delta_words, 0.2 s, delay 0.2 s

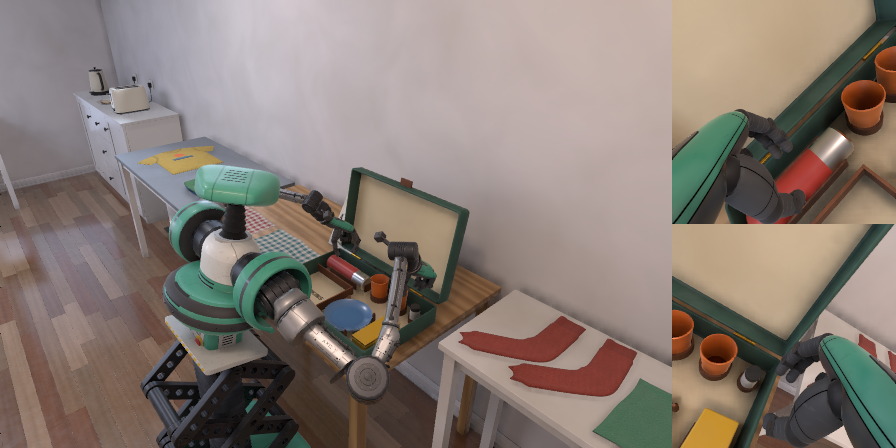R 213 790 1087, -12 99 12, 78 1 63, 44, tips 15 18 124, 24 76 125, 6 77 126, -10 40 66, -21 40 60. L 26 839 1383, 5 98 -17, -94 -1 -33, 44, tips 15 -17 124, 24 -76 125, 6 -77 125, -10 -40 66, -21 -39 60. Base. Camera 973, 0 47 88, 100 1 0

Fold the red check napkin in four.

R left 2 up 1 away 1 tipaway 0 open 1t500500500i500500500m500500500r500500501l500500500 L left 1 away 1 tipaway 0 close 1t500500500i500500499m500500499r500500500l500500500 B494544500
